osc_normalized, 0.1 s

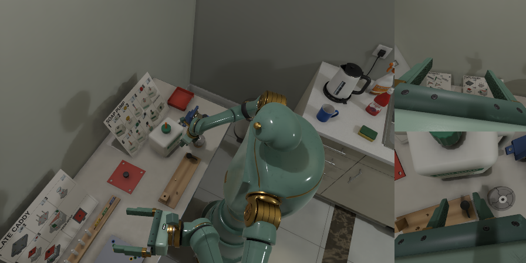R 386 -247 150, 31 -8 -95, -35 -94 -4, 51. L 423 411 748, 99 12 -7, 8 -92 -39, 110. Base. Camera 250 591 1578, 5 -54 -84, -98 -20 7

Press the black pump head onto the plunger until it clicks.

[-0.050, 0.022, -0.096, -0.022, -0.054, 0.082, 0.13, 0.000, 0.000, 0.000, 0.000, 0.000, 0.000, -1.00, 0.000, 0.000, 0.000]
